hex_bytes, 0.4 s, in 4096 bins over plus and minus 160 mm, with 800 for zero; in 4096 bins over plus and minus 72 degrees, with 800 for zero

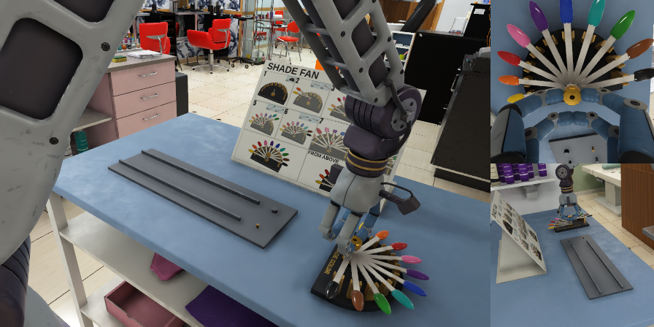R 202 384 439, 0 100 0, -70 0 -71, 20, tips 18 -17 131, 18 18 131, -18 6 129, -18 -5 130. Base. Camera 437, 3 48 88, 100 -6 0

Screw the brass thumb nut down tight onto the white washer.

7FA7FB80180180182ED1180077F83D8008BE851800897851800767853800800800
